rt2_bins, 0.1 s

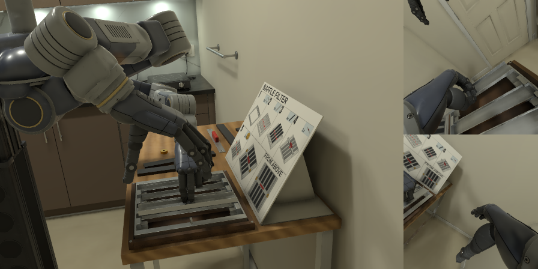R 329 -473 1136, 0 0 -100, 100 0 0, 96, tips 15 -12 123, 21 106 124, 4 106 125, -13 107 122, -28 104 102. L 380 -217 938, -1 -11 -99, 1 99 -11, 0, tips 15 -41 124, 23 -53 124, 7 -52 124, -10 -42 56, -22 -42 51. Base. Camera 317 -968 1370, 14 93 -34, 98 -17 -7

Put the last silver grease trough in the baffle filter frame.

0 128 128 128 128 128 128 0 128 128 128 128 128 128 128 128 128 128 128 128 128 128 128 128 128 125 128 128 128 255 128 128 128 128 128 128 128 128 128 128 128 128 128 128 128 128 128 128
